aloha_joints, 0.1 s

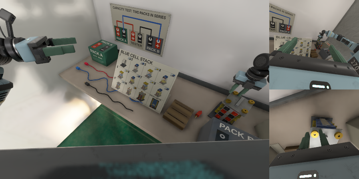R joints 85 64 -89 60 90 -78 -147, 477 -587 146, 1 0 -100, -60 -80 0, 32. L joints 43 46 -10 113 -66 58 -23, 455 192 455, 32 -94 -7, -92 -33 23, 110. Torso joints 514. Base. Camera 95 -3 636, 66 -2 -75, -4 -100 0
[0.756, 0.809, -0.173, 1.967, -1.158, 1.006, -0.401, 1.00, 1.489, 1.112, -1.548, 1.047, 1.573, -1.358, -2.568, 0.29, 0.514, 0.000, 0.000, 0.000]

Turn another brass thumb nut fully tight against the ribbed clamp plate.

[0.755, 0.809, -0.173, 1.967, -1.157, 1.006, -0.401, 1.00, 1.488, 1.112, -1.547, 1.046, 1.574, -1.359, -2.573, 0.29, 0.514, 0.000, 0.000, 0.000]
